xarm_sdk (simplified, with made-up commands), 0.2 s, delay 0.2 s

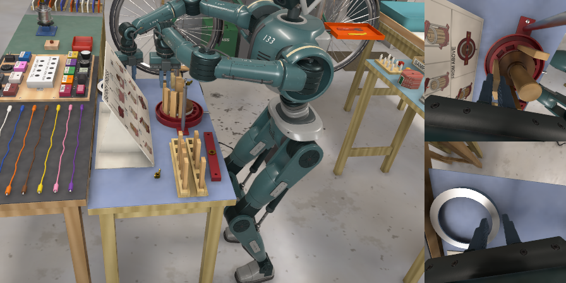R 564 -340 45, 0 0 -100, -95 -32 0, 28. L 440 -101 143, 0 0 -100, -100 2 0, 11. Base. Camera 598 1235 872, -22 -78 -59, -98 20 9
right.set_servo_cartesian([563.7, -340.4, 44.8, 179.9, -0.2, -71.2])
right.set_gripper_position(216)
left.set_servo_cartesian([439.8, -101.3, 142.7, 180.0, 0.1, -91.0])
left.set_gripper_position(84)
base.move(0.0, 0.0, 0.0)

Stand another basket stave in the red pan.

right.set_servo_cartesian([563.7, -340.5, 44.8, 179.9, -0.2, -71.2])
left.set_servo_cartesian([439.7, -101.3, 126.8, 180.1, 0.1, -91.0])
left.set_gripper_position(0)
base.move(-0.1, -0.1, 0.0)
